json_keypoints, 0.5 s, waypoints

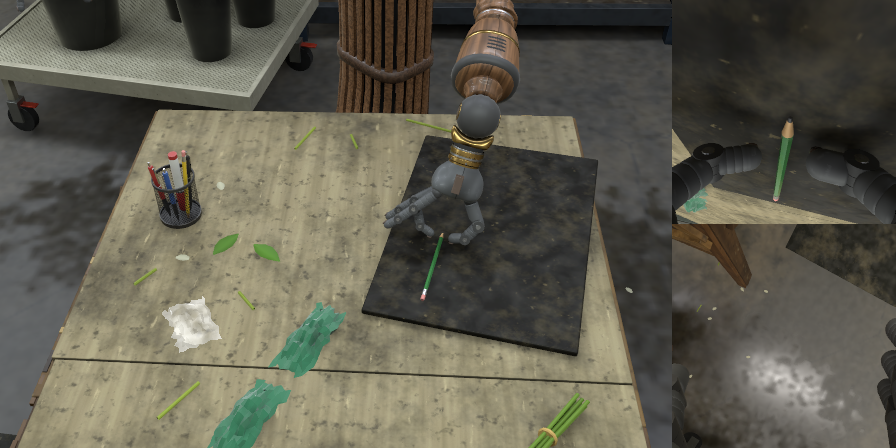R 691 -249 1081, 19 30 -93, 95 -31 9, 126, tips 0 -75 145, 23 74 147, 0 74 147, -23 74 147. L 475 788 903, 49 14 -86, -54 82 -18, 26, tips 0 23 129, 23 -102 130, 0 -21 131, -23 -98 133. Camera 1287 1513 1927, -46 -58 -67, -76 65 -4
{"right": {"points": [668.4, -285.7, 1192.6, 621.6, -226.6, 1074.1, 760.0, -271.7, 1087.0], "thumb": [0.0, -75.3, 145.1], "index": [23.0, 73.6, 146.7], "middle": [0.0, 73.6, 146.7], "ring": [-23.0, 73.6, 146.7]}, "left": {"points": [416.3, 771.8, 1006.9, 462.1, 807.1, 899.3, 487.1, 769.0, 907.4], "thumb": [0.0, 22.7, 128.9], "index": [23.0, -102.0, 129.6], "middle": [0.0, -21.3, 131.2], "ring": [-23.0, -98.2, 133.1]}}

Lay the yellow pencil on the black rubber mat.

{"right": {"points": [669.7, -286.7, 1192.0, 623.0, -227.6, 1073.5, 761.3, -272.8, 1086.4]}, "left": {"points": [439.5, 745.4, 1064.5, 485.2, 780.7, 956.7, 510.3, 742.3, 964.9], "thumb": [0.0, 23.3, 129.5], "index": [23.0, -102.1, 129.5], "middle": [0.0, -21.4, 131.1], "ring": [-23.0, -101.8, 129.6]}}
